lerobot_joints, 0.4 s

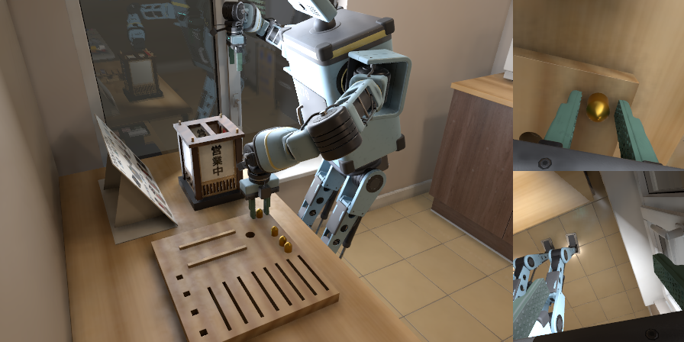R joints 107 93 -60 135 -67 111 -133, 259 -399 346, 0 0 -100, 0 -100 0, 110. L joints 108 49 -123 121 72 -62 -6, 366 238 45, 1 1 -100, -99 -14 -1, 36. Torso joints 478. Base. Camera 673 1187 757, -26 -83 -49, -95 31 -1
{"right_j1.pos": 106.7, "right_j2.pos": 92.9, "right_j3.pos": -59.6, "right_j4.pos": 135.2, "right_j5.pos": -67.2, "right_j6.pos": 110.9, "right_j7.pos": -133.4, "right_grip.pos": 100, "left_j1.pos": 107.5, "left_j2.pos": 49.2, "left_j3.pos": -123.3, "left_j4.pos": 120.8, "left_j5.pos": 71.8, "left_j6.pos": -62.4, "left_j7.pos": -5.8, "left_grip.pos": 33, "t1.pos": 477.6, "forward.pos": 0.0, "left.pos": 0.0, "turn_left.pos": 0.0}

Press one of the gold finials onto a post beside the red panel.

{"right_j1.pos": 106.7, "right_j2.pos": 93.0, "right_j3.pos": -59.6, "right_j4.pos": 135.2, "right_j5.pos": -67.2, "right_j6.pos": 110.9, "right_j7.pos": -133.4, "right_grip.pos": 100, "left_j1.pos": 107.9, "left_j2.pos": 49.2, "left_j3.pos": -123.1, "left_j4.pos": 121.2, "left_j5.pos": 72.2, "left_j6.pos": -62.9, "left_j7.pos": -5.6, "left_grip.pos": 0, "t1.pos": 477.6, "forward.pos": 0.0, "left.pos": -0.1, "turn_left.pos": 0.0}
